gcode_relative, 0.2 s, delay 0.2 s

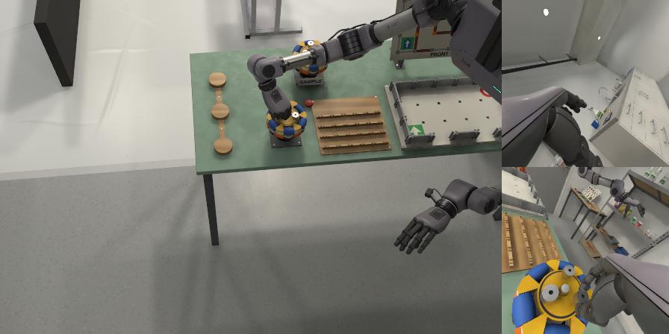R 445 -449 954, 0 0 -100, -11 99 0, 9, tips 15 30 124, 22 63 125, 5 45 63, -12 43 56, -28 40 51. L 484 216 1095, 72 25 -65, -69 13 -71, 96, tips 15 12 123, 26 -105 124, 5 -106 125, -16 -106 122, -40 -102 103. Base. Camera 1226 440 2556, -30 -41 -86, -82 58 1

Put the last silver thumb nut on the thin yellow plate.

T1 G91 G1 X-0.8 Y0.1 Z-0.9 A0.0 B0.0 C-9.7 S0.0
